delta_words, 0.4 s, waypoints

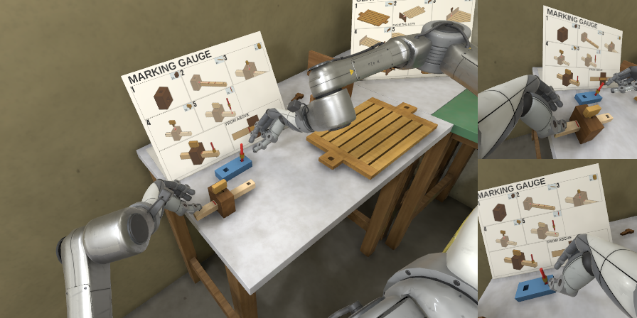R 3 510 626, -69 71 -15, -22 0 98, 11, tips 15 31 134, 17 69 135, 7 47 80, -11 43 71. L -150 529 452, 60 70 39, 55 0 -84, 27, tips 15 -29 134, 25 -73 136, 7 -73 136, -11 -74 131. Camera 584, -5 67 74, 100 8 0

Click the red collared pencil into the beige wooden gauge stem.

R left 17 down 5 near 3 tipaway 0 close 1t501501500i500500500m500500500r500500500 L right 0 open 2t500501500i500499500m500500500r500499500
